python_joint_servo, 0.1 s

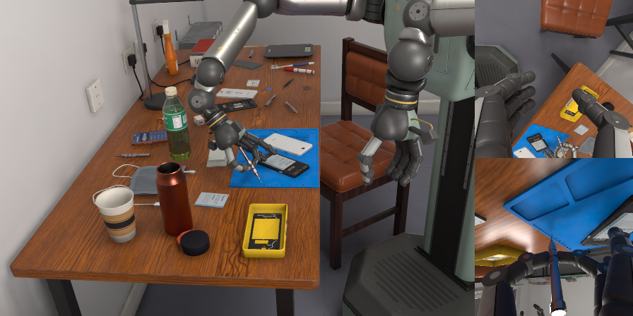R joints 100 28 -132 72 -39 58 -63, 563 -131 49, -35 55 -76, -85 -53 1, 5, tips 0 -13 129, 23 81 144, 0 10 131, -23 81 144. L joints 139 55 -126 125 -76 15 -26, 472 291 217, 18 0 -98, 98 -2 18, 52, tips 0 36 145, 23 -34 146, 0 -34 146, -23 -34 146. Torso joints 629. Base. Camera 1056 971 770, -33 -80 -49, -90 42 -8
right.servo_j([1.752, 0.482, -2.300, 1.256, -0.680, 1.018, -1.107])
right.gripper.move(0.005)
right.move_thumb(0.000, -0.013, 0.129)
right.move_index(0.023, 0.081, 0.144)
right.move_middle(0.000, 0.010, 0.131)
right.move_ring(-0.023, 0.081, 0.144)
left.servo_j([2.430, 0.966, -2.199, 2.188, -1.321, 0.263, -0.448])
left.gripper.move(0.052)
left.move_thumb(0.000, 0.036, 0.145)
left.move_index(0.023, -0.034, 0.146)
left.move_middle(0.000, -0.034, 0.146)
left.move_ring(-0.023, -0.034, 0.146)
torso.move(0.629)
base.move(0.000, 0.000, 0.000)

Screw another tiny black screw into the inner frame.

right.servo_j([1.755, 0.486, -2.300, 1.269, -0.680, 0.999, -1.107])
right.gripper.move(0.000)
right.move_thumb(0.000, 0.008, 0.112)
right.move_index(0.023, 0.082, 0.144)
right.move_middle(0.000, -0.023, 0.100)
right.move_ring(-0.023, 0.082, 0.144)
left.move_middle(0.000, -0.034, 0.147)
left.move_ring(-0.023, -0.034, 0.147)
